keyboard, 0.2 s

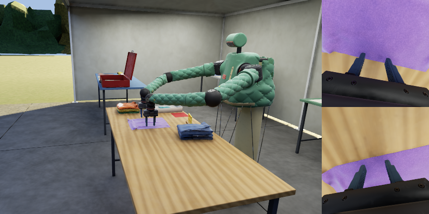R -128 612 2007, 1 100 0, 96 -1 27, 48. L -68 612 1775, 0 100 -1, 96 0 27, 51. Base. Camera 644, 1 25 97, 100 -3 0

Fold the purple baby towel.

R> f4 L> f4
